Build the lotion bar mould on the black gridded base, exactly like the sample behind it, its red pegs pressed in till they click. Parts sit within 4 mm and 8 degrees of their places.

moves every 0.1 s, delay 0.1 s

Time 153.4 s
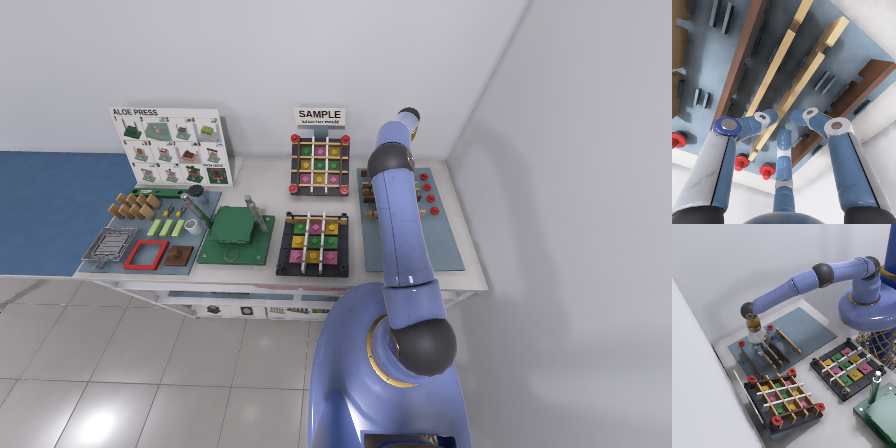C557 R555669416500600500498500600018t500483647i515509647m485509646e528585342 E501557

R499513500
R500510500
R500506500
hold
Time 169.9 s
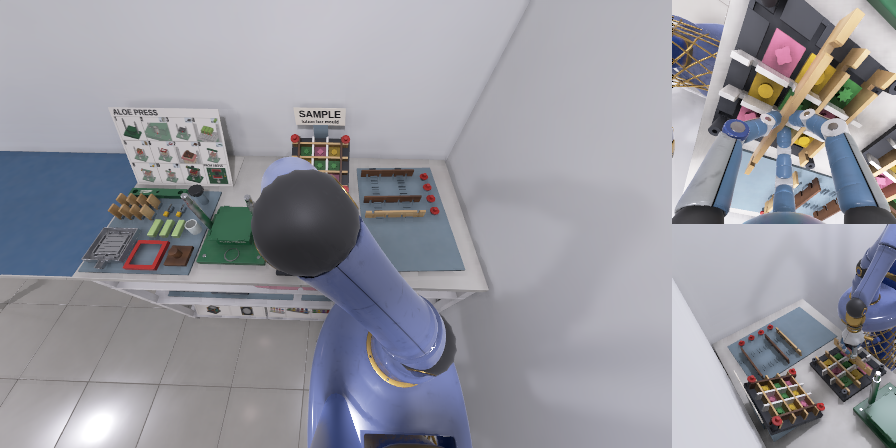C557 R479662341500600501503499600010t500488648i512507647m488507647e493545281 E501557

R500501500
hold
hold
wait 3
R500500500498500500500
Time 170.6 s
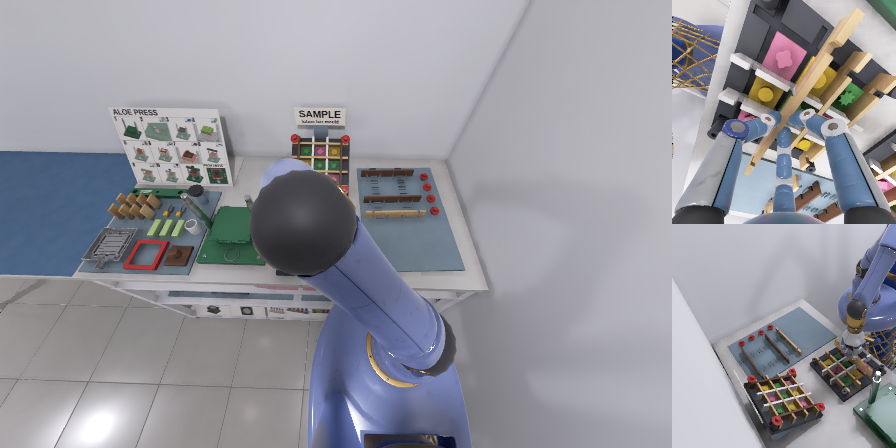C557 R479662341500600501503499600010t500488648i512507647m488507647e492546281 E501557

R501500500495500500500
R501501501494500500500
R501501501493500500500
R501502501494500500500e495506508
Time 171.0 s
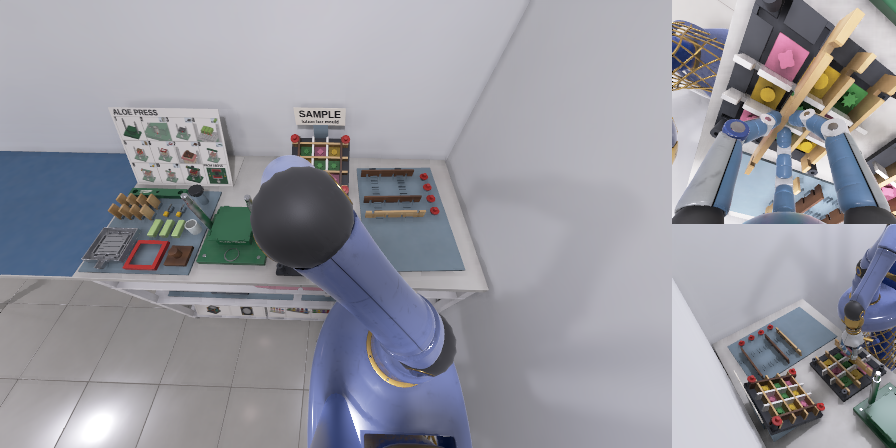C557 R479663341500600495503505600010t500488648i512507647m488507647e491547284 E501557

R501504500
R500505500
R500504500
R500504500
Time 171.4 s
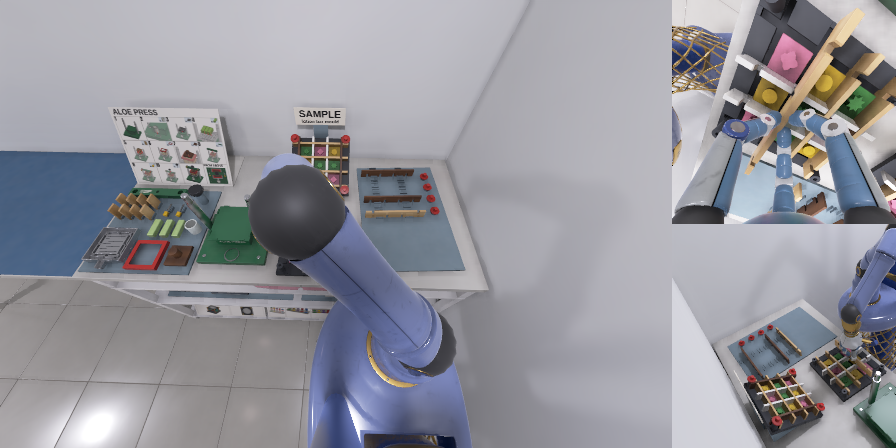C557 R479664341500599490503510599010t500488648i512507647m488507647e490549286 E501557

R500505500
R501505500
R501505500
R500505500
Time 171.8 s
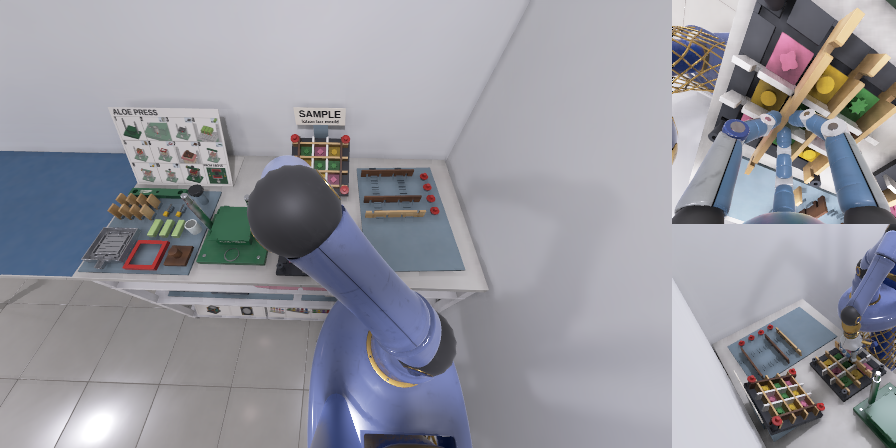C557 R479666341500599490503510599010t500488648i512507647m488507647e489550287 E501557

R500505500
R500504500
R500504500
R500505500
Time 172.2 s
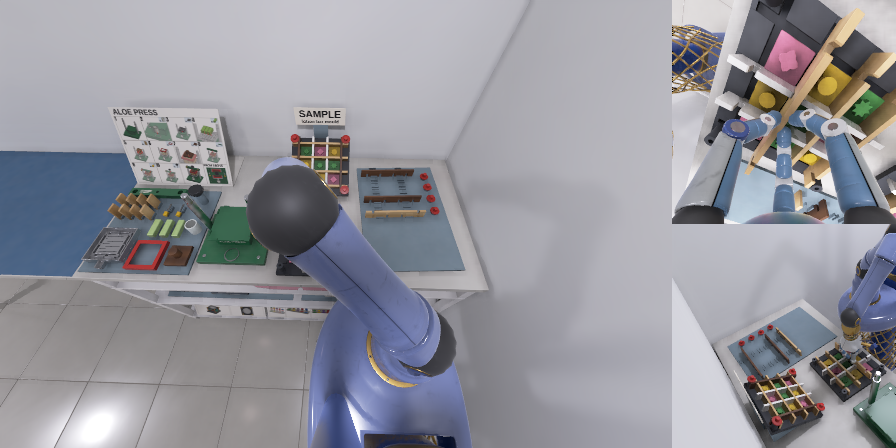C557 R479669341500599490503510599010t500488648i512507647m488507647e488551288 E501557

R500505500
R500505500
R500505500
R500505500
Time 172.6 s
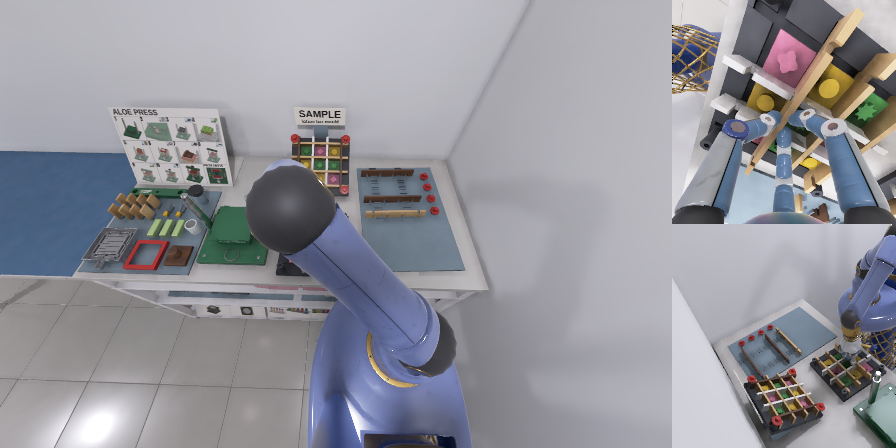C557 R479671341500599490503510599010t500488648i512507647m488507647e487552289 E501557

R501504500
R501503500
R500503500
hold
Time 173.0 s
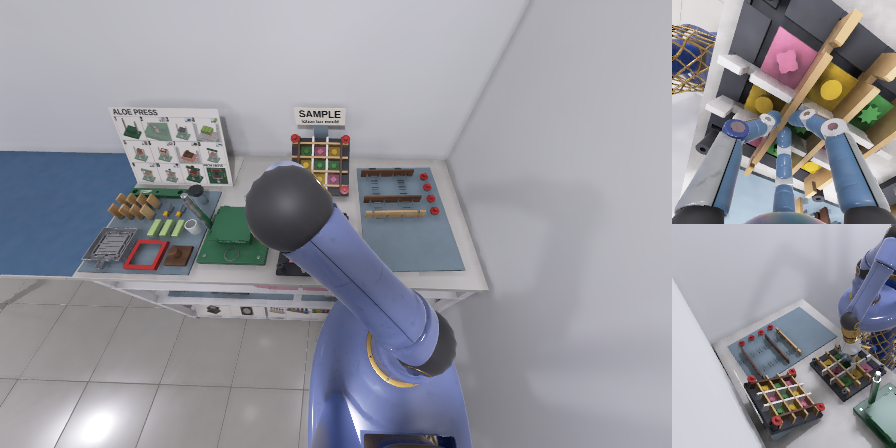C557 R480673341500599490503510599010t500488648i512507647m488507646e487553290 E501557

R500500500
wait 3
R500500500
hold
hold
R500499500
R500498500
R500498500
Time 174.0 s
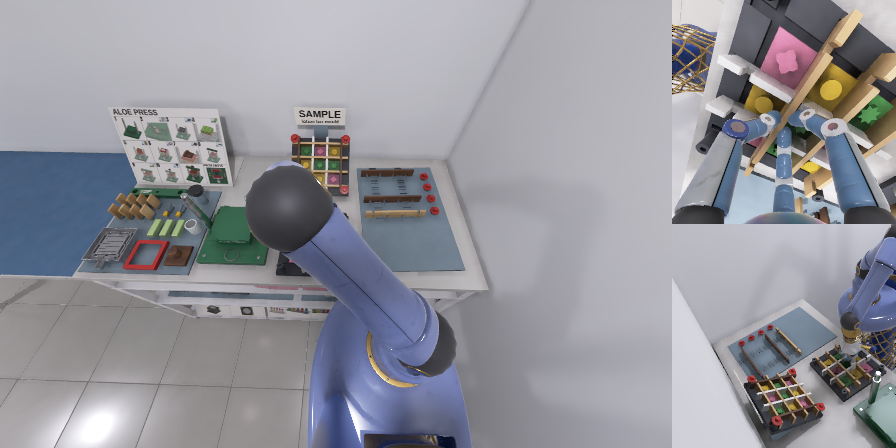C557 R479672341500599490503510599010t500488648i512507647m488507646e487553290 E501557

R499498500500499500500
hold
hold
R500501500
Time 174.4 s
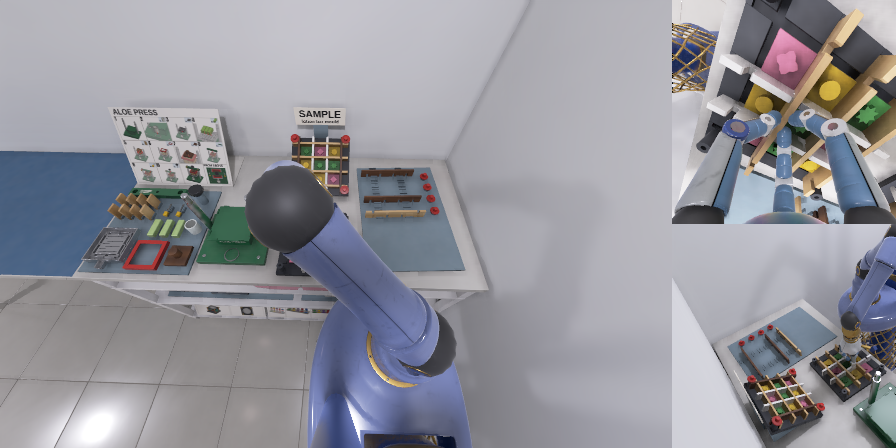C557 R479672341500600490502510599010t500488648i512507647m488507646e487552290 E501557

R500502500
R500502500
R500502500
R500502500
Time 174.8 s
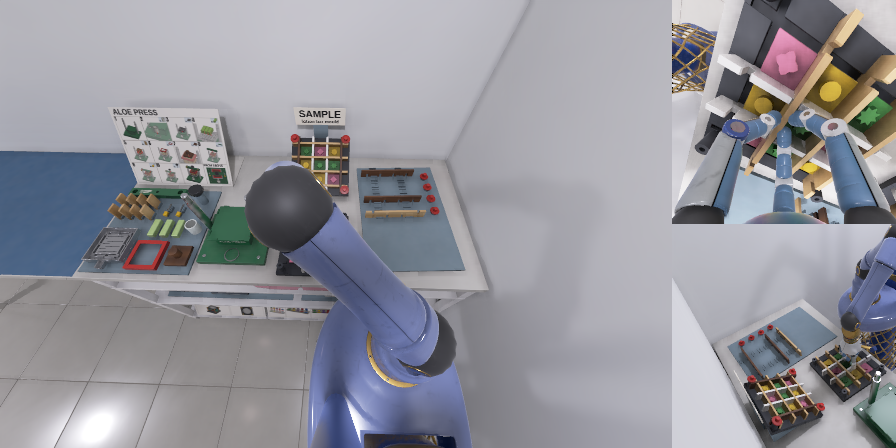C557 R479673341500599490502510599010t500488648i512507647m488507646e486553290 E501557

hold
hold
Rt500514493i494491495m500500501
Rt500507497i498495498m500500501
Rt500499500i500499500m500499500
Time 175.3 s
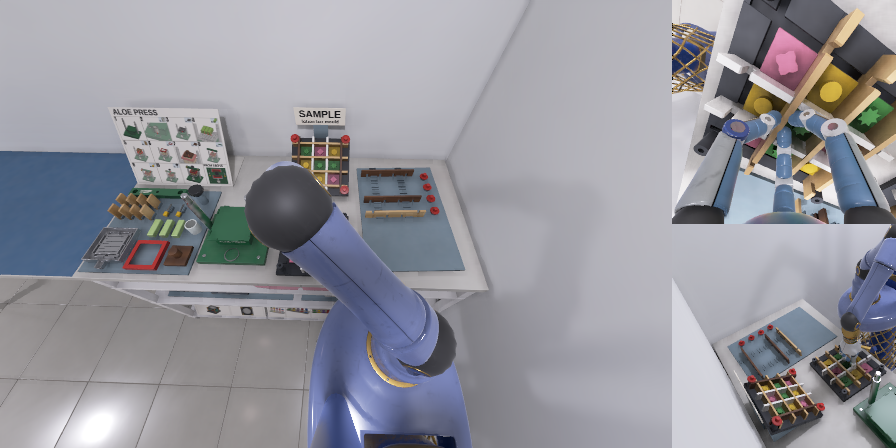C557 R479673341500600490502510599010t500488648i511507647m488507647e486553291 E501557

R501501500i501500500m499499499
Rt500498500i502500500m498500499
Rt500498500i503501500m497501500
Rt500497499i505502500m495501500
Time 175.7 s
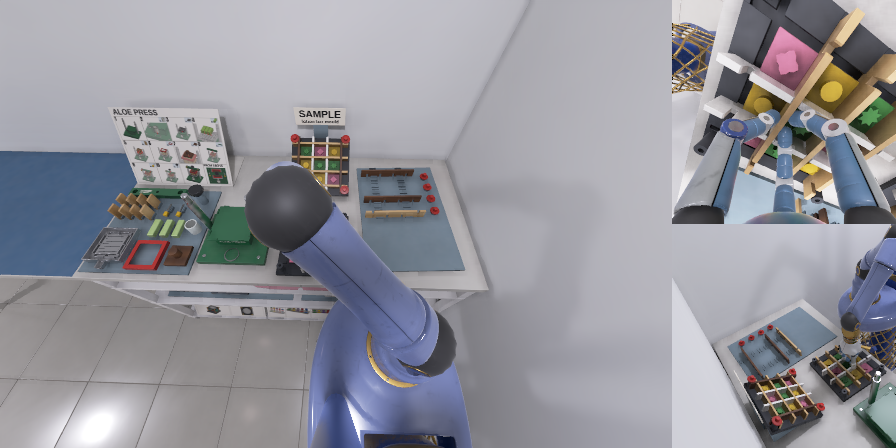C557 R479673341500600490502510599012t500486649i512508647m489508646e486553291 E501557

R500500500t500495499i506502501m493502501
Rt500497499i507502501m492503501
Rt500499499i508502501m492503501
Rt500501499m492503502
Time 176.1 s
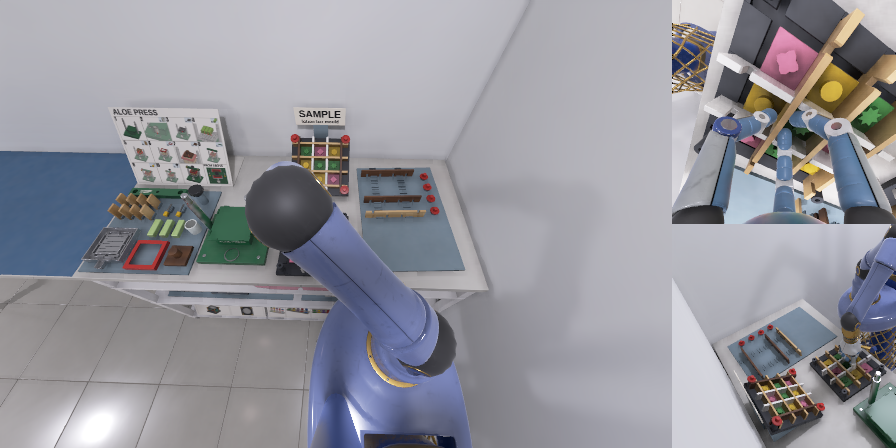C557 R479673341500600490502510599016t500482648i512509646m487509645e486553291 E501557

R500500500i509502502m492503502
R500498501t500501500m491503503
R500494501i509502503
R500490501m492502503
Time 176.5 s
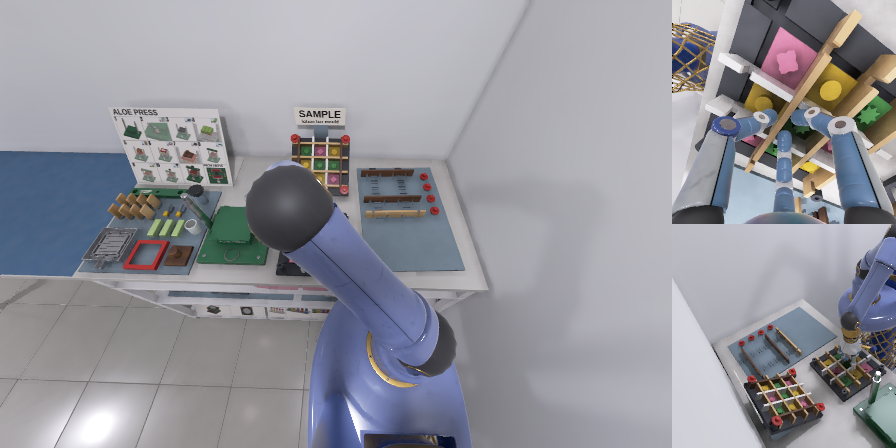C557 R479672341500600490502510599020t500483647i515509645m484510645e487553290 E501557

R508485504m495501502
R519481509i500500501m501499501
R532484515501500500500i494498499m506498499
R542492520i493498499m508497499
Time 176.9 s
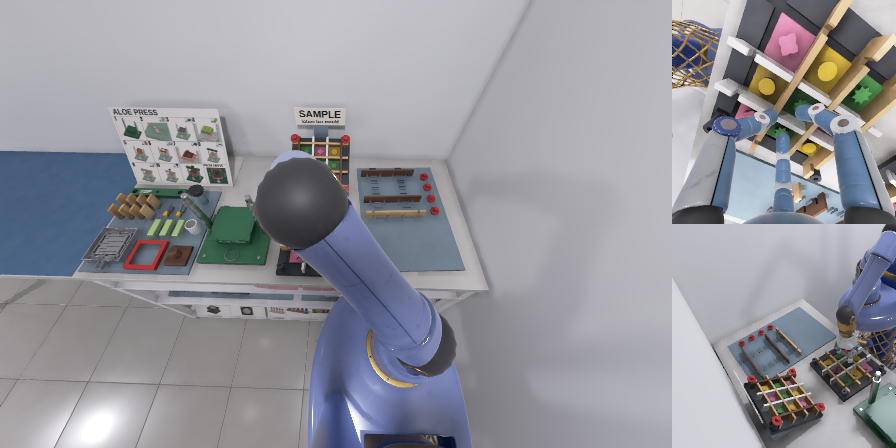C557 R485665344500600491502509600028t500483647i521511648m478511648e490549290 E501557

R548498523502499500500m506498499e513499518
R549500523
R548500523502499499500
R549499524503499499500
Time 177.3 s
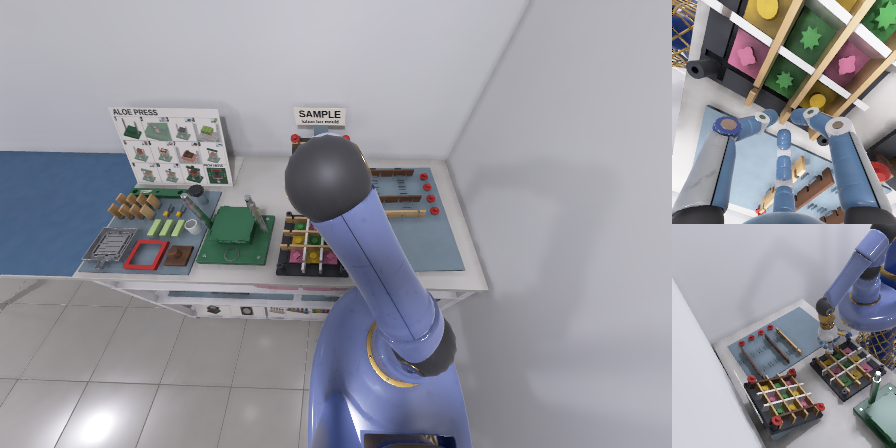C557 R502665352499600492501508600019t500483647i516509647m485509647e497548297 E501557

R549499523504499499500
R548499523
R548500523503499500500e516507522
R549500523503499500500
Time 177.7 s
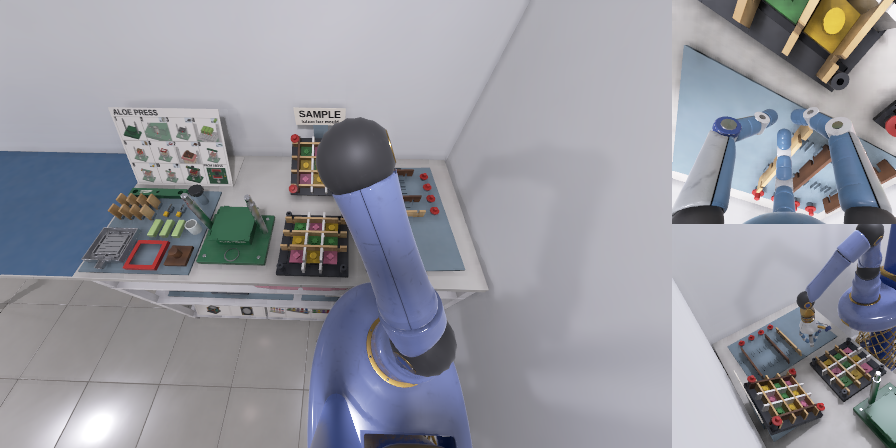C557 R523664363500600496500504600019t500483647i515509647m485509647e505549306 E501557

R548500523502499499500
R547500523
R541502520
R534504516502500500500
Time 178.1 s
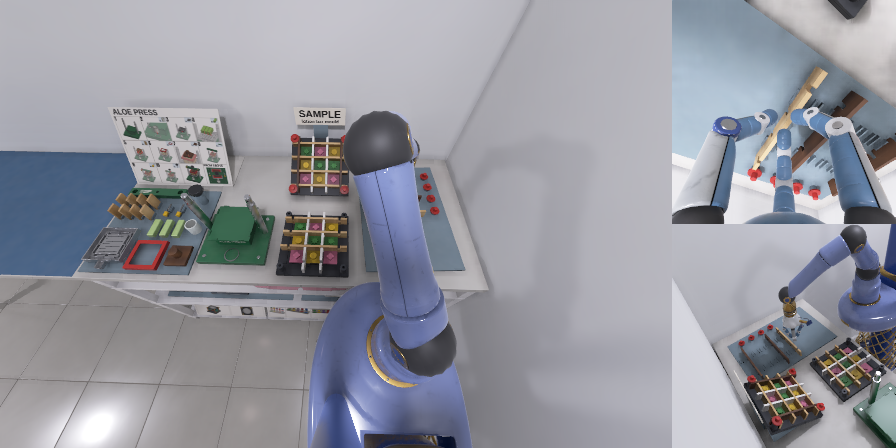C557 R547664375500600499498501600019t500483647i515509647m485509647e514553317 E501557

R523507511
R512509505
R504506502500500499500
hold
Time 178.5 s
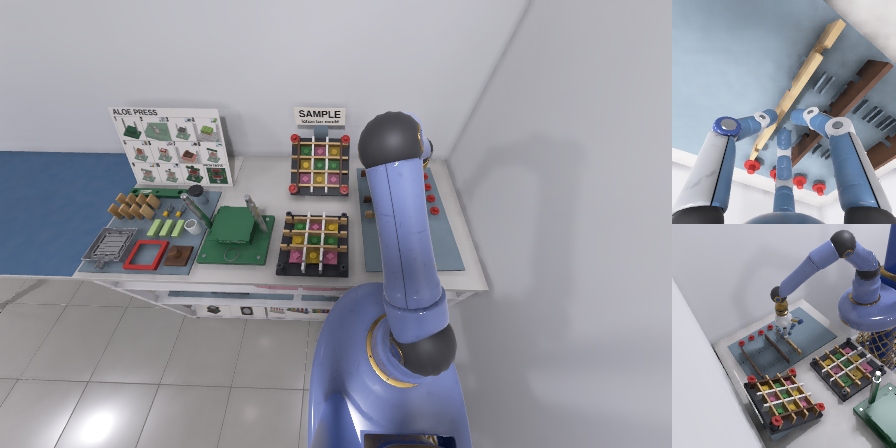C557 R555668379500600500498500600019t500483647i515509647m485509647e520557323 E501557

R500500500
hold
hold
R500505500t500497500i502501500m498501500
R500510500t500495500i504502500m496502500
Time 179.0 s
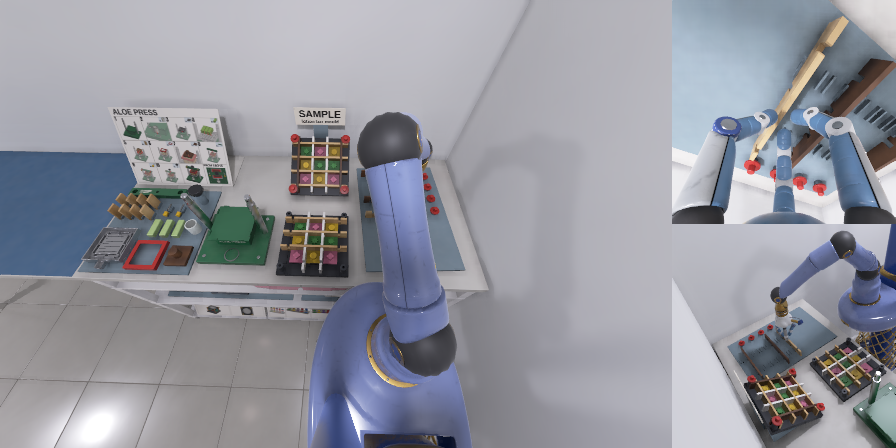C557 R555668379500600500498500600019t500483647i515509647m485509647e520558324 E501557

R500513500
R499513500e497507506
R500510500
R500506500
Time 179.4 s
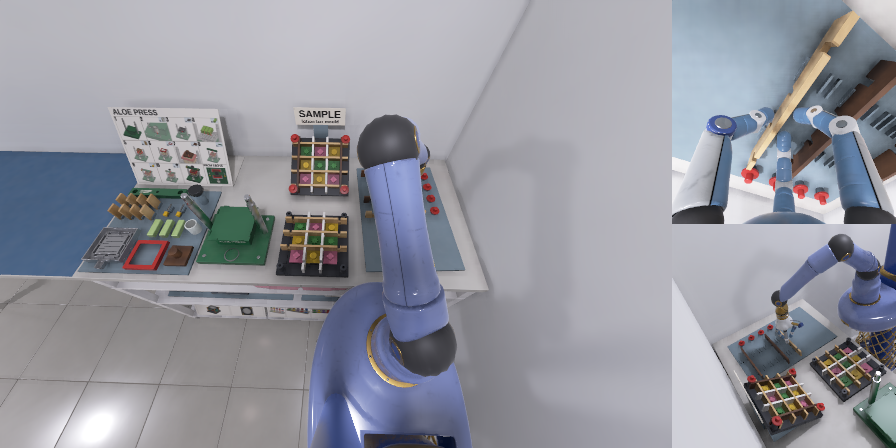C557 R555673379500600500498500600027t500478647i519511647m482511647e519560326 E501557

hold
hold
hold
Rt500510499i495497500m506497500
Rt500512497
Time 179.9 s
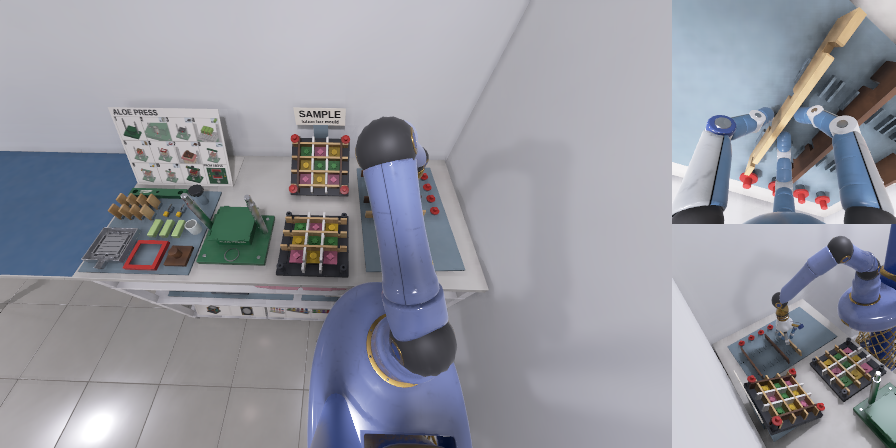C557 R555675379500600500498500600028t500478647i519511647m481511647e519561327 E501557

Rt500513496i494497500m506496499
Rt500513495
Ri494496499m505496499
Ri494494498m506493498
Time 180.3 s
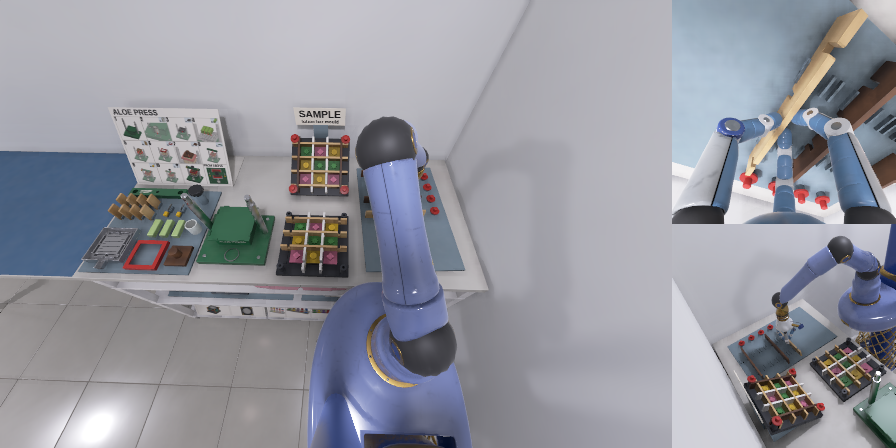C557 R555675379500600500498500600014t500490645i514510648m486510647e519561327 E501557

Ri494491497m505491497
Ri494488495m506488495
Rt500509496i494486494m506486494
hold
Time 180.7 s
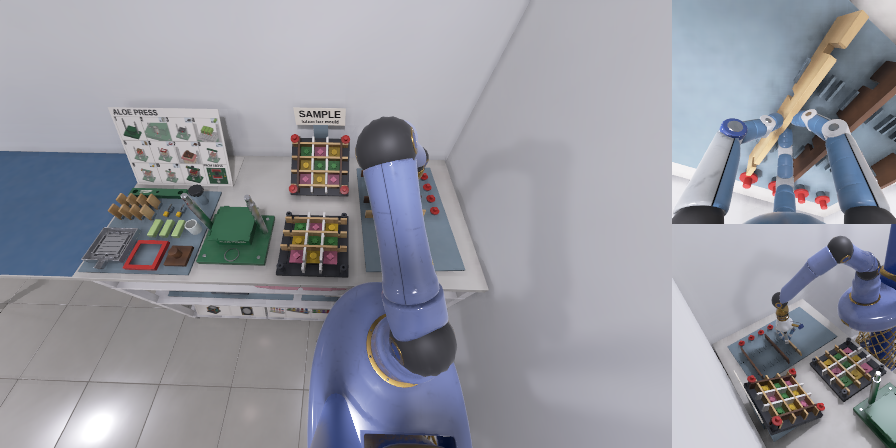C557 R555675379500600500498500600011t500490645i513509648m487509648e519561327 E501557

hold
R500494500
R500486500
R499473499
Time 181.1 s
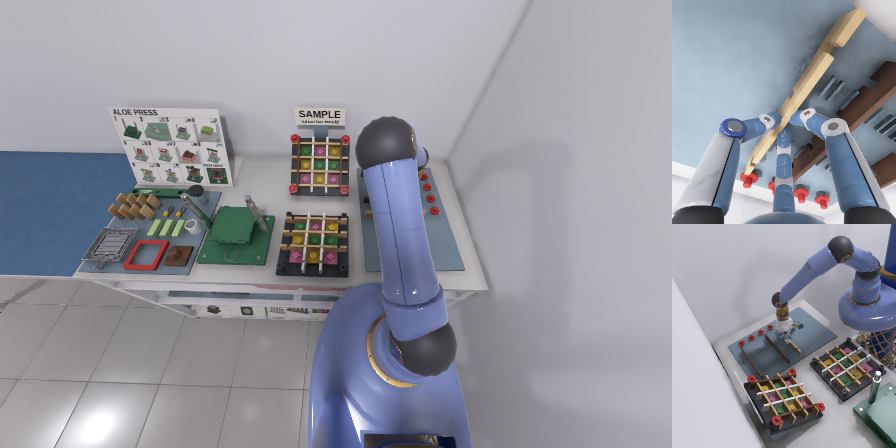C557 R555674379500600500498500600011t500488646i513507647m487507647e519561326 E501557

R495464497
R481470486500501500500
R465481476
R457491471500501500500e479482467
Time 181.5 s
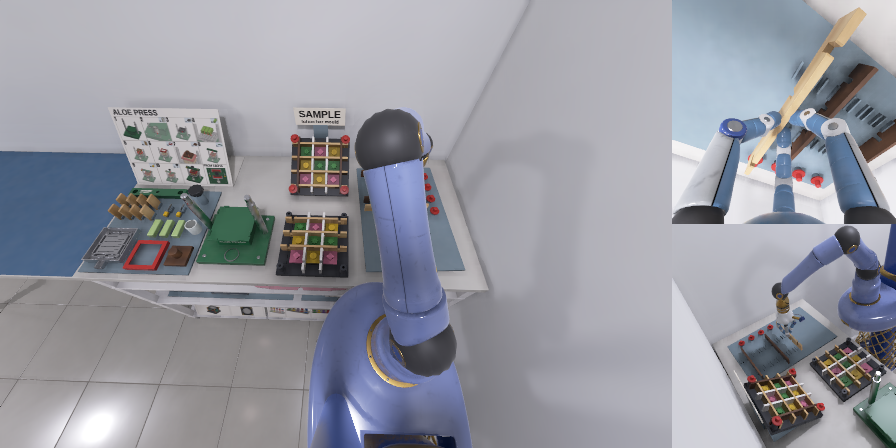C557 R553662378500600501499499600011t500488647i513507647m487507647e517553318 E501557

R454498470
R454500469499501501500
R454500469
R454500469500501500500
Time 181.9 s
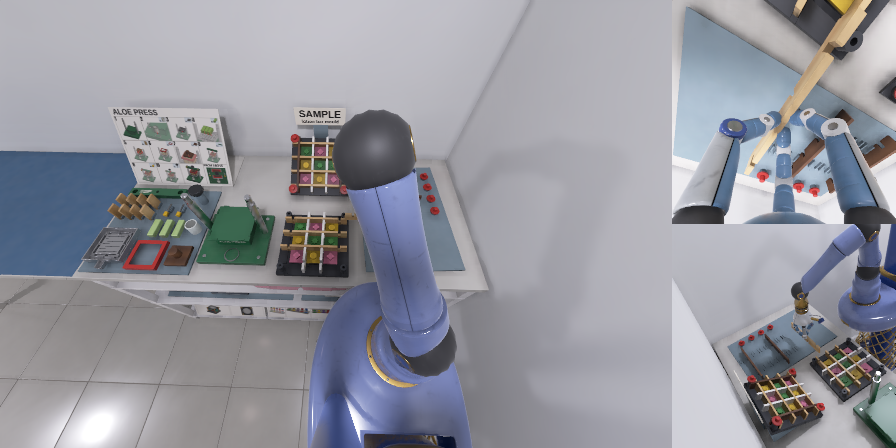C557 R535659365500600501500499600011t500488647i513507647m487507647e510545303 E501557

R454500469500502500500
R454500469e489493471
R454500469499501501500e489495472
R454500469
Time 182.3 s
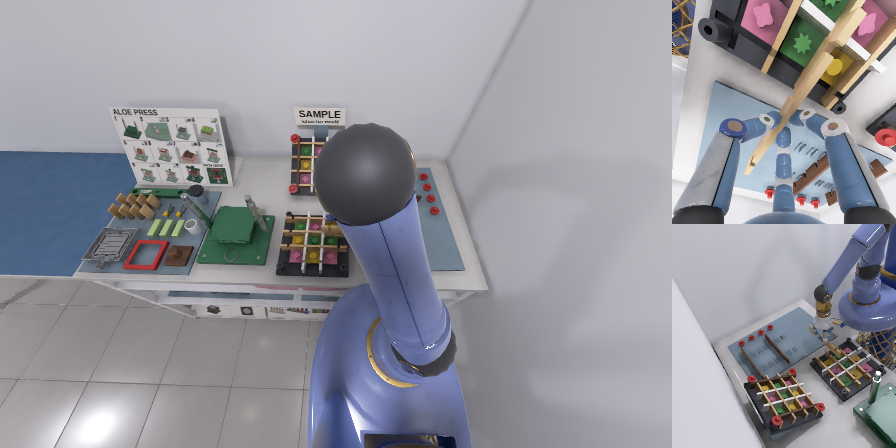C557 R512659349500600502502498600011t500488647i512507647m488507647e505541290 E501557

R454500469
R455500469
R457500470
R463502474500501501500
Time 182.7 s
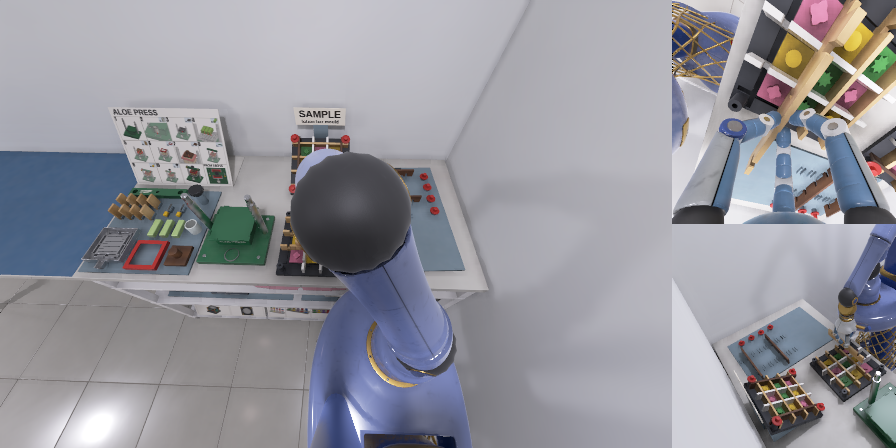C557 R495659337500600501503499600011t500488647i512507647m488507647e502539278 E501557

R470504480
R481506488
R491507494
R498505498
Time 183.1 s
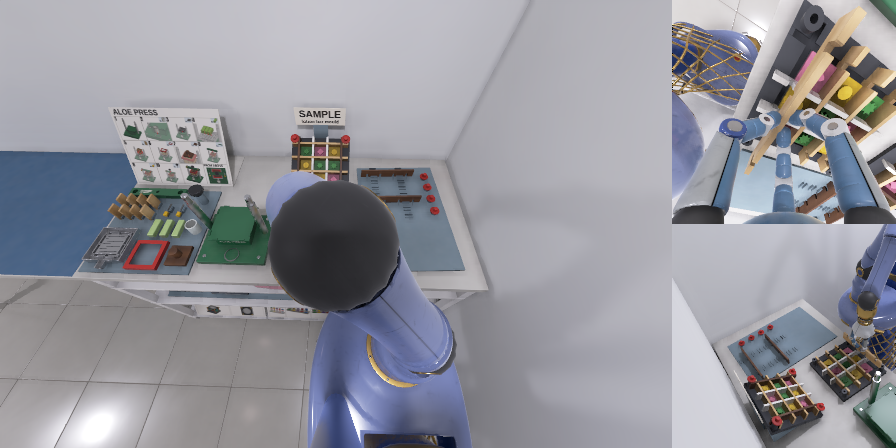C557 R480661327500600502504498600011t500488647i512507647m488507647e499540272 E501557

hold
hold
hold
R500500500
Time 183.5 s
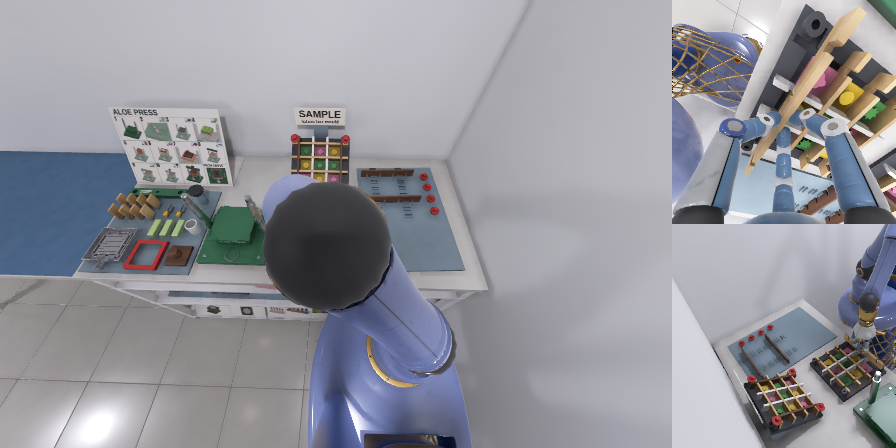C557 R479662326500600501504499600010t500488647i512507647m488507647e498541273 E501557

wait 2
R500500500499500500500
R501500501496499499500
R501501502494499499500
R500503502495500499500
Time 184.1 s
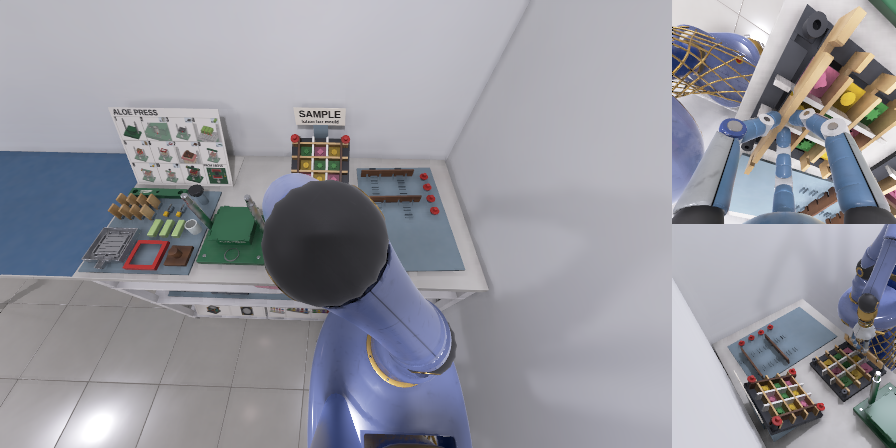C557 R479663326500600499503501600010t500488647i512507647m488507647e497541274 E501557

R501505500
R500505500500500500500
R500505500e495503499
R500505500
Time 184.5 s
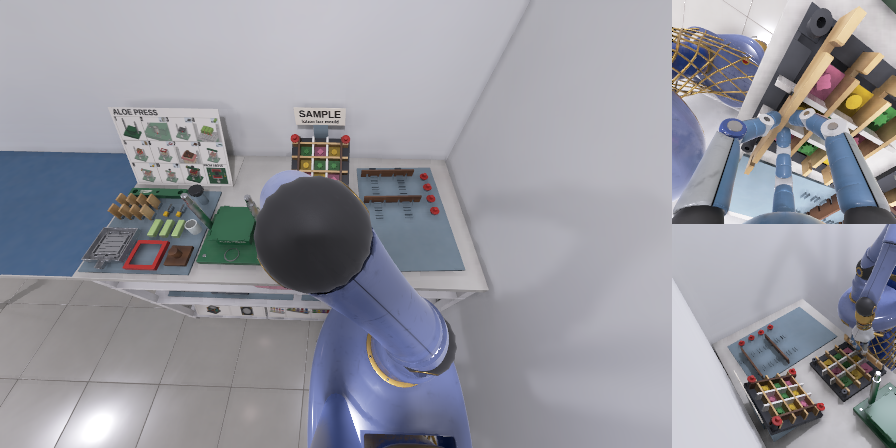C557 R479664326501600494503506600010t500488647i512507647m488506647e495543276 E501557

R500505500
R500504500
R501505500
R501505500
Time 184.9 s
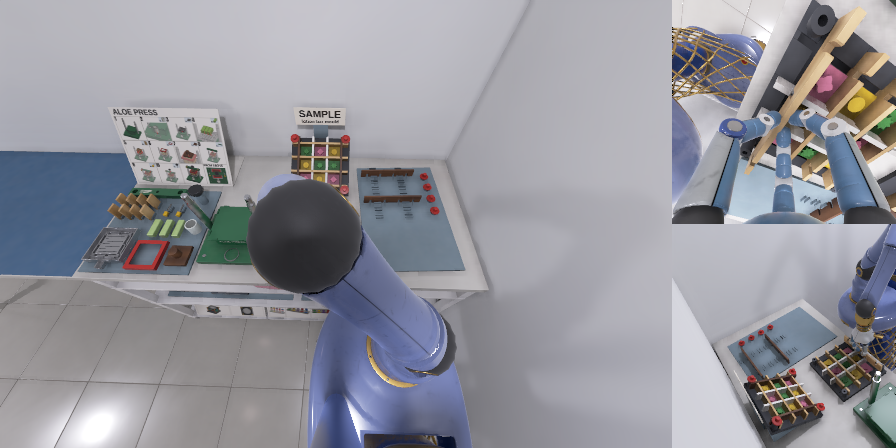C557 R479667326501600494503505600010t500488647i512507647m488506647e493544277 E501557

R500505500
R500505500
R500505500
R500504500
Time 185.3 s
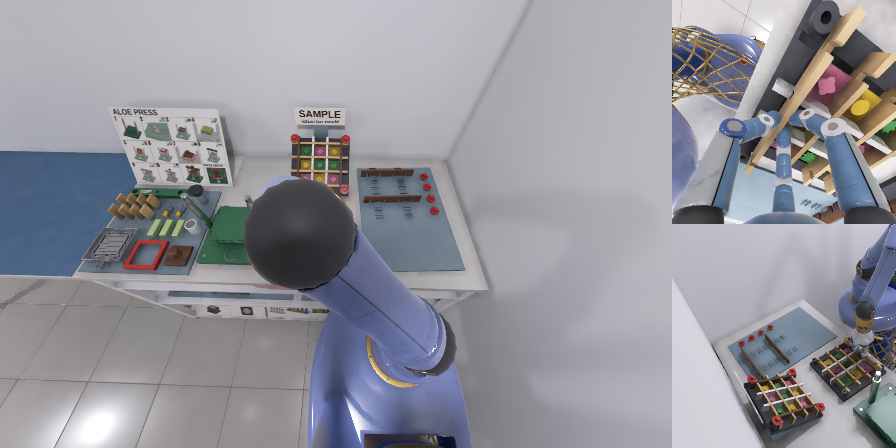C557 R479669326501600495503505600010t500488647i512507647m488506647e491545278 E501557

R500504500
R500505500
R500505500
R500505500
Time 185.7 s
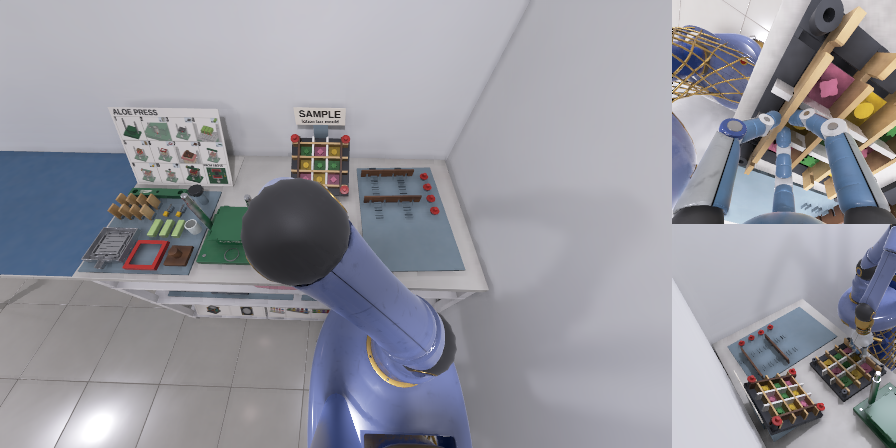C557 R479671326501600495503505600010t500488647i512507647m488506647e490546279 E501557

R500505500
R500503500
R500501500
Rm500501499
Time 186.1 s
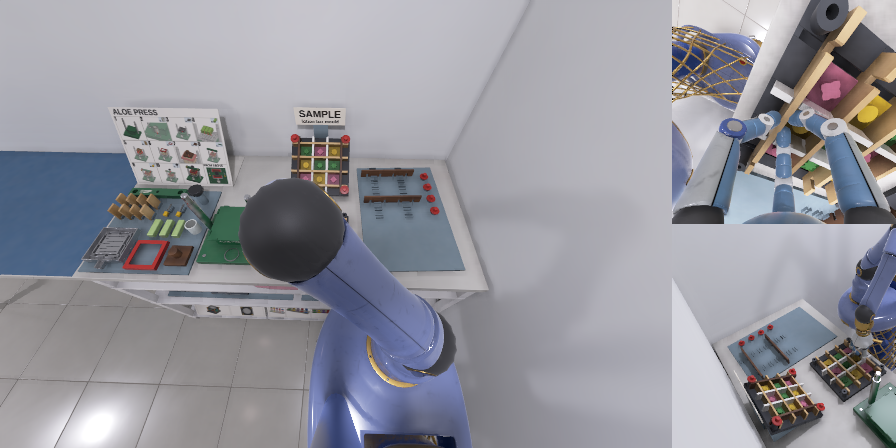C557 R479673326501600495503505600010t500488647i512506647m488506647e489547280 E501557

Rm501501499
hold
R500501500i496491497
Rt500509496i497494498m501498500
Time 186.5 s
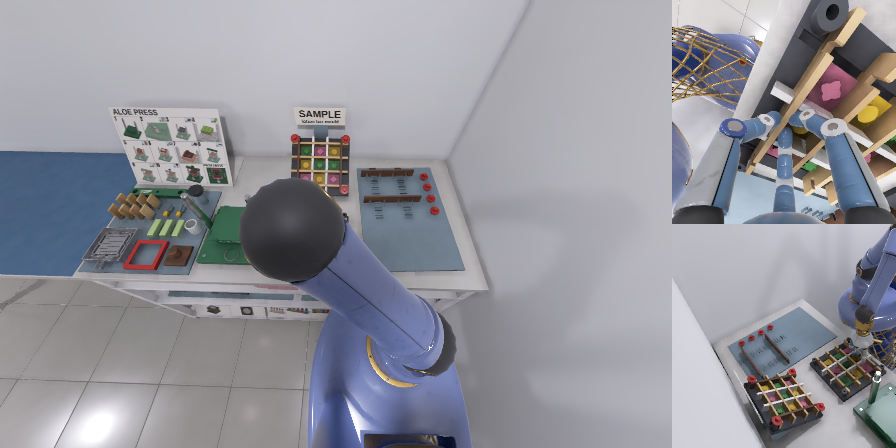C557 R479673326501600495503505600010t500488647i512507647m488509646e489547280 E501557

Rt500503499i499498499m500499500
Rt500499500i501500500m499500500
Rt500498500i502500500m498501500
Rt500498500i503500500m497501500
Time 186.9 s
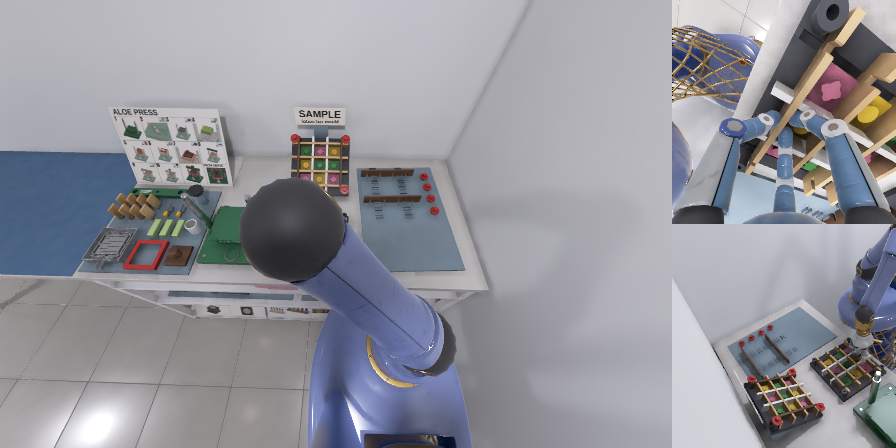C557 R479673326501600495503505600012t500487647i511508647m488509646e489547280 E501557

Rt500498499i504501500m496502500
hold
Ri505501501m495502501
Ri506501501
R500499500m494503502
R500496501i507502502m494503502
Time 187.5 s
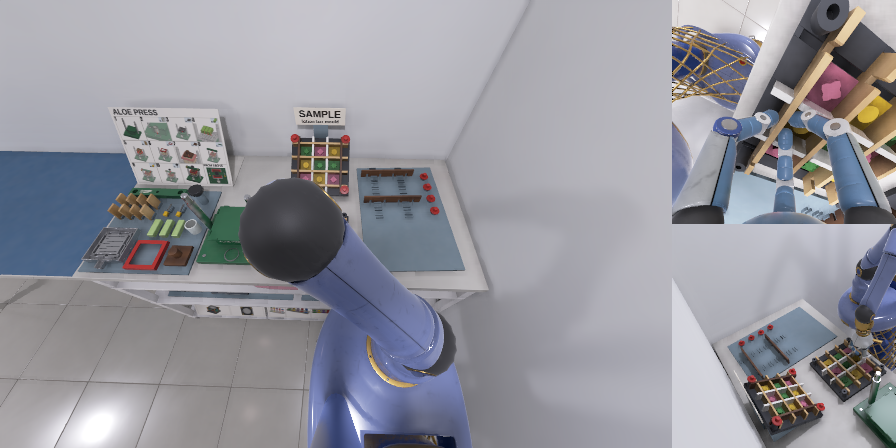C557 R479673326501600495503505600014t500484646i512508646m488509645e489547280 E501557

R501492501i507502502m494503502
R502488502
R508483510i500500501m501499500
R515480521t500499501i497499500m504497500
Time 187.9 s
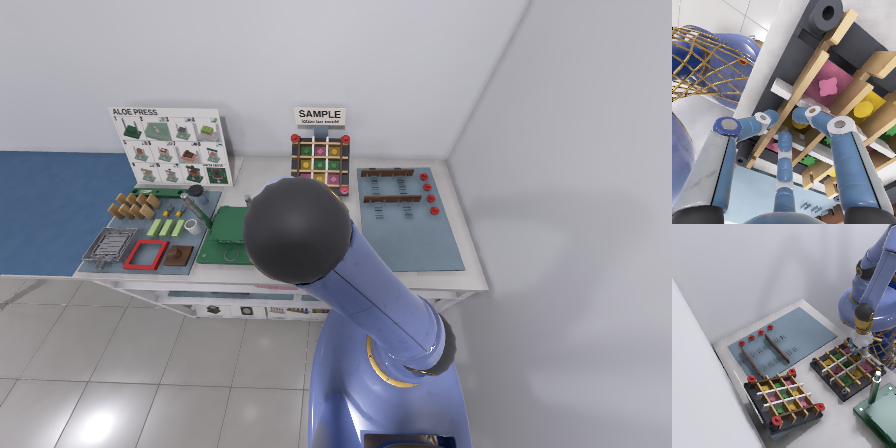C557 R480670327501600495503505600023t500484646i518510647m482512647e491546279 E501557

R523487533
R529495540501500499500t500499500i497499499e499507524
R531499543e498509527
R531500543502499500500m500499500e502510529
